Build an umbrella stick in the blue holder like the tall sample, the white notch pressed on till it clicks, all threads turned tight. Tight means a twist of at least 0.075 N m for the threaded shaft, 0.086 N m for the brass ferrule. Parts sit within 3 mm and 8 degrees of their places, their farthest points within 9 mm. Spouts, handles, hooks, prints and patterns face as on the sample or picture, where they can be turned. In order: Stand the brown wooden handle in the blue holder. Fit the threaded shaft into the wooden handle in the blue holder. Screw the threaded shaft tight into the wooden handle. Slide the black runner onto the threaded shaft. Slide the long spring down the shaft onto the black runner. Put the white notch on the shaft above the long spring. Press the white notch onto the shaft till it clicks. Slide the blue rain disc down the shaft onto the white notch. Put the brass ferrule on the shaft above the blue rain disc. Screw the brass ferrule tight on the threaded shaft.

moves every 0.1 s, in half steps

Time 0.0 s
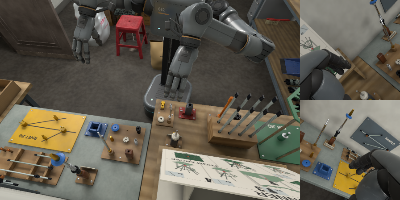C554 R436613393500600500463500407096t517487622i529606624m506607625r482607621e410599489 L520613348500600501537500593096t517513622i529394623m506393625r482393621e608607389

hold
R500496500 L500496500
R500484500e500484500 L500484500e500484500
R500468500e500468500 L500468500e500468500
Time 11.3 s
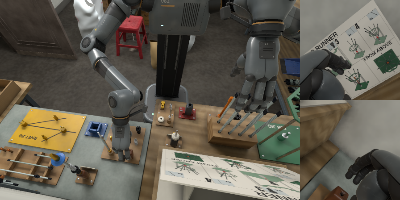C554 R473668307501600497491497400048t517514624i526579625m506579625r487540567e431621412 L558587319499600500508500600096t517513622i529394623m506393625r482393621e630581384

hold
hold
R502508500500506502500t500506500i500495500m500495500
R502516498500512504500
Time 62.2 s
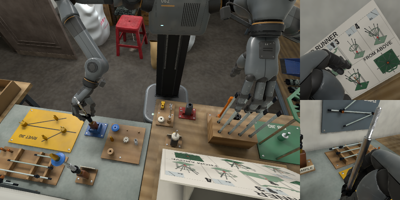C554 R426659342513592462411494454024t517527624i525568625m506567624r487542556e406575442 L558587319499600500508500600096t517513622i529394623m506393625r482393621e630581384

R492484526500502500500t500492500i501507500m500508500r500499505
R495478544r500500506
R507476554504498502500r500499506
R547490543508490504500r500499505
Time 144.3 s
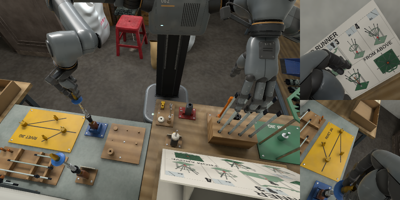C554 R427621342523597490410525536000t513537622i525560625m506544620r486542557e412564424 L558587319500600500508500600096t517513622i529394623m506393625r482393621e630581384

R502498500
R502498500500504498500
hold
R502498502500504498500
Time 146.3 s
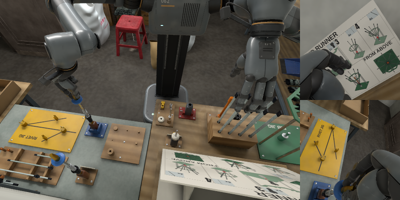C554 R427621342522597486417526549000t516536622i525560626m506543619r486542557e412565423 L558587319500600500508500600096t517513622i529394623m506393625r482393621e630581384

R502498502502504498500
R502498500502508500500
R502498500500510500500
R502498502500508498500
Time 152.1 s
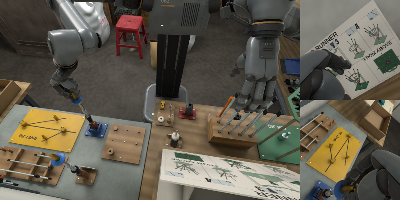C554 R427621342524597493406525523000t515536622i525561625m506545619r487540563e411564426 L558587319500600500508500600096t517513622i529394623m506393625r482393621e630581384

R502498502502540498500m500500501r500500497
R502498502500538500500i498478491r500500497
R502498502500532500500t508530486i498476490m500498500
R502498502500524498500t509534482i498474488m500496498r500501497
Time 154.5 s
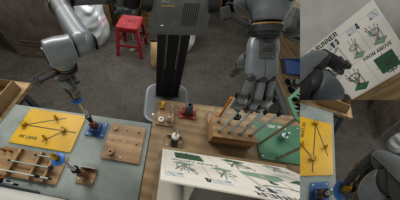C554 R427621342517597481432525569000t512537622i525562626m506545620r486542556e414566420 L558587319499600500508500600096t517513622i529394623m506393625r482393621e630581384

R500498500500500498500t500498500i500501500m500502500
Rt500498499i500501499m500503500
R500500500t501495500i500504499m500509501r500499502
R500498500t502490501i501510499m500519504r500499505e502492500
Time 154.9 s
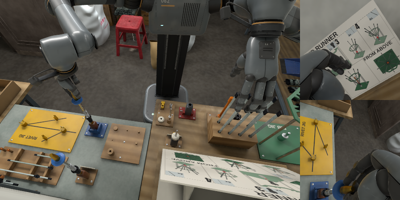C554 R427621342518597481433526569007t513533622i525564625m506549620r486542556e414566420 L558587319499600500508500600096t517513622i529394623m506393625r482393621e630581384

R500482500t503485501i501514499m500524504r500499505
R500464500500498500500t503482501i501516500m500525503r500499505
R500454504502482502500t502482501i501515500m500521501r500499505
R502452508504462506500i501508500r500499505
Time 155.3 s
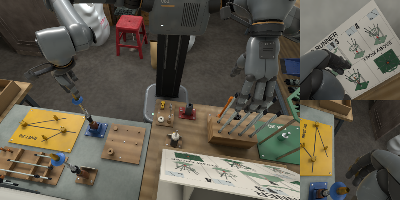C554 R427614342519597483429525565048t516515623i527582625m506578624r487541563e414563420 L558587319499600500508500600096t517513622i529394623m506393625r482393621e630581384

R502458516506438510500m500507500
R504464526506422512500
R504472536504414514500
R503482544502412516500
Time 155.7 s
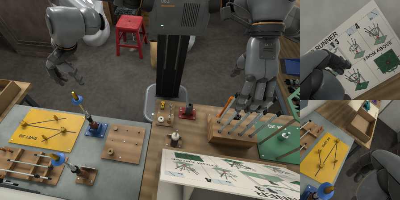C554 R428606347516599497403516519060t516508624i527585624m506584624r487540566e411561429 L558587319499600501508500600096t517513622i529394623m506393625r482393621e630581384

R503490548500414516500
R503494548498414514500
R505498546496416514500
R505504544494422512500
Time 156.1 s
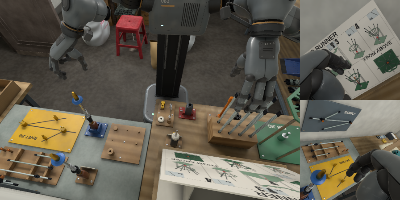C554 R428605358504600502411505455060t516508624i527585624m506585624r487540566e409556452 L558587319499600501508500600096t517513622i529394623m506393625r482393621e630581384

R504504532496446508500
R500502518498468504500
R498502510498478500500e517476542
R500502506498486500500e522468530
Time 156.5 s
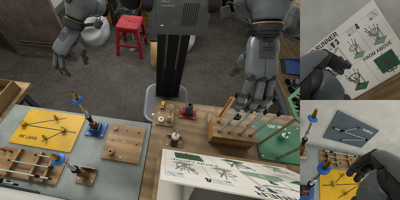C554 R429605363500600500429500429060t516508624i527585624m506585624r487540566e412552466 L558587319499600500508500600096t517513622i529394623m506393625r482393621e630581384

R502500504500494500500
hold
hold
hold
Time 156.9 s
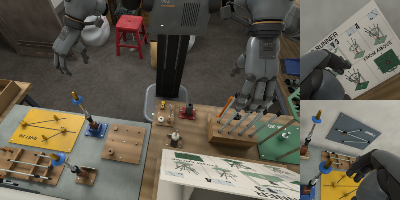C554 R429605364500600500432500427060t516508624i527585624m506585624r487540566e414550468 L558587319499600500508500600096t517513622i529394623m506393625r482393621e630581384

hold
hold
R500502500
R498502500
hold
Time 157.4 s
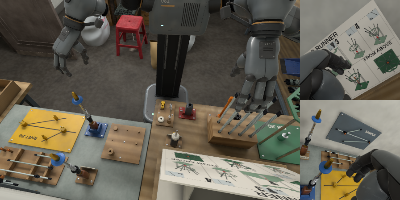C554 R429606363500600500431500427060t516508624i527585624m506585624r487540566e414550468 L558587319499600500508500600096t517513622i529394623m506393625r482393621e630581384

hold
hold
hold
hold
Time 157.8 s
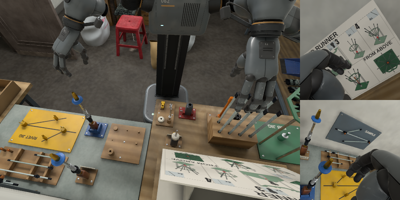C554 R429606363500600500431500427060t516508624i527585624m506585624r487540566e414550468 L558587319499600500508500600096t517513622i529394623m506393625r482393621e630581384

hold
hold
hold
hold
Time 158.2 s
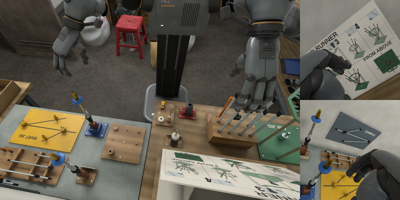C554 R428606363500600500431500427060t516508624i527585624m506585624r487540566e414550468 L558587319499600500508500600096t517513622i529394623m506393625r482393621e630581384

done
